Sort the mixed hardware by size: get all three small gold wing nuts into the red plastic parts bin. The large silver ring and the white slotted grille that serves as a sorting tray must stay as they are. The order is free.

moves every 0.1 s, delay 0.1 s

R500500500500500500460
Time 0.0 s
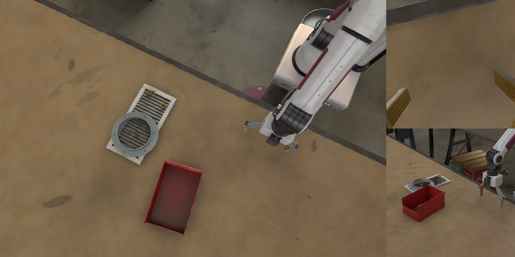C575 R567742299500600500589500455144

R491494503499501500460
R478485508498501501460
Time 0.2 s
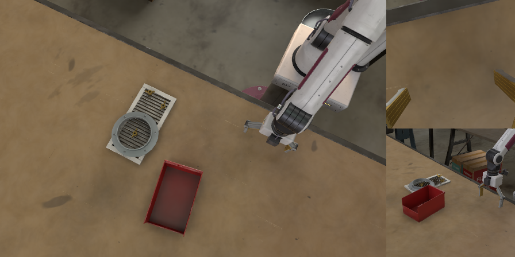C575 R567742299500600500589500455144

R463478514497502502500
R451476519496503503460
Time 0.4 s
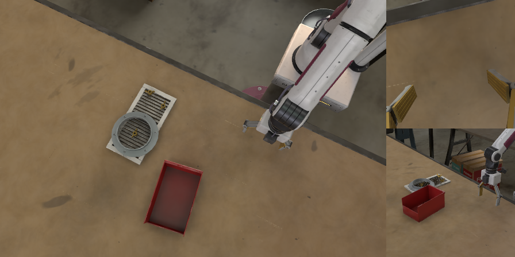C575 R563739300500600498589500455114

R444480522496504503460
R440483523496504504460
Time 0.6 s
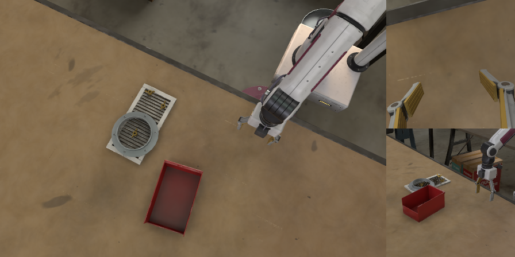C575 R554735303498600496588500453104

R439488523496504504460
R438492524495504504460
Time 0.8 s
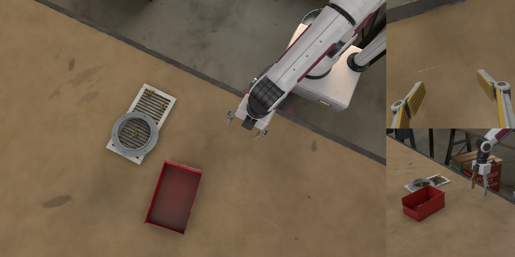C575 R543732307496600493587500451086

R437495524495503504465
R437497524496503504500
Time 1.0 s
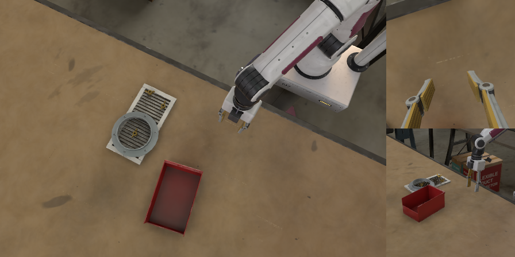C575 R532731311494599490586500449064

R437498524496504504500
R437499524496504504500
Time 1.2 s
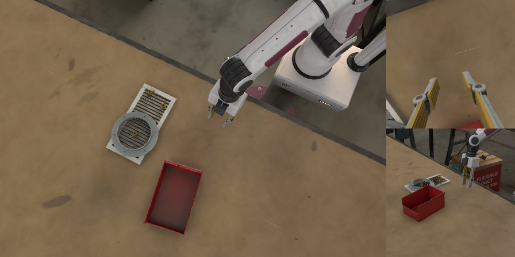C575 R521730315492599487585500447038

R438499524495504504500
R438499524495504505500
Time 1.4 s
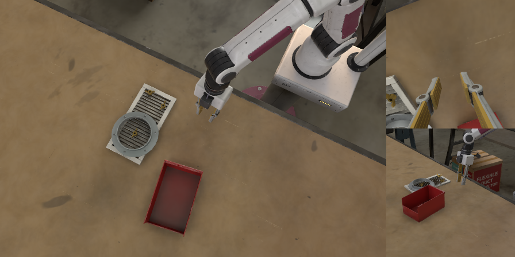C575 R510730320490598485584500445038

R438499524495504504500
R437498524495504504500
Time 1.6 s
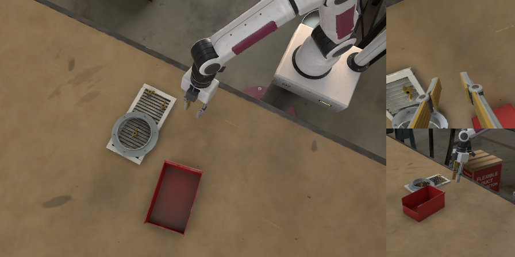C575 R499730324488598482582500443038

R441499522496503504500
R448499520496503504500
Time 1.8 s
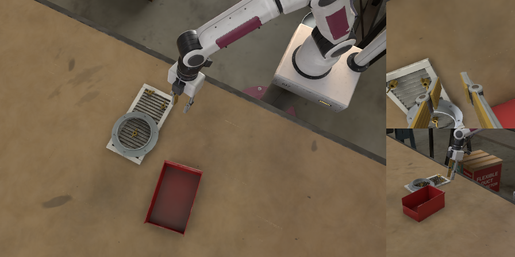C575 R488729328486597479581499441038

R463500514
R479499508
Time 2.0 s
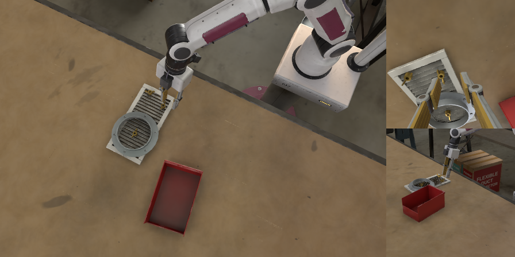C575 R479729331484596477580499440038

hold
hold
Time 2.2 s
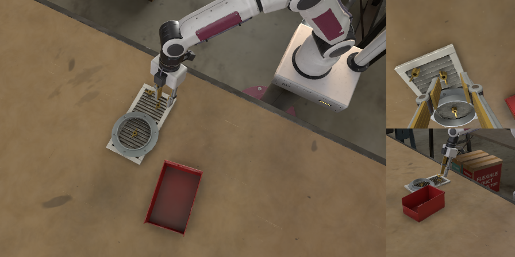C575 R476729332483596477580499440038

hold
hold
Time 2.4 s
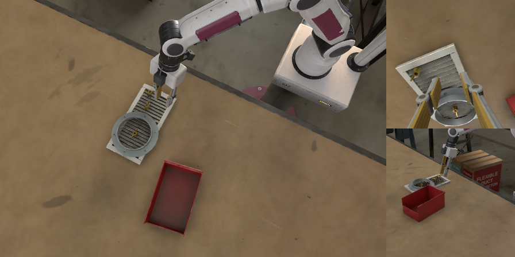C575 R475729332483596477580500440038

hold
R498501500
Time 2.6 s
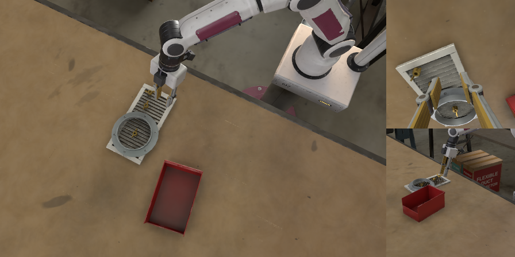C575 R476729332483596477580500440038

R485503501498501502500
R470505502496501504500
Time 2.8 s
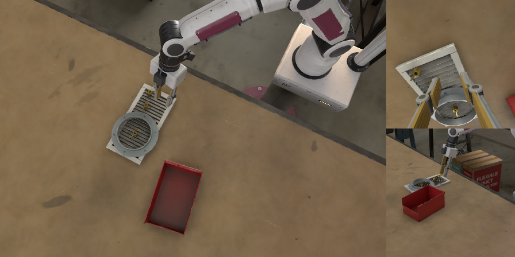C575 R475729332483596477580500440038

R461506503494501505500
R461506503494501504500
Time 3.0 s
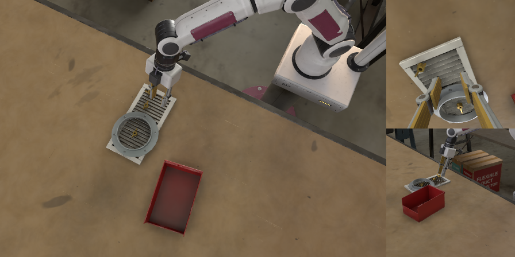C575 R469730333480595474579500439038

R473504502496501503500
R486502501
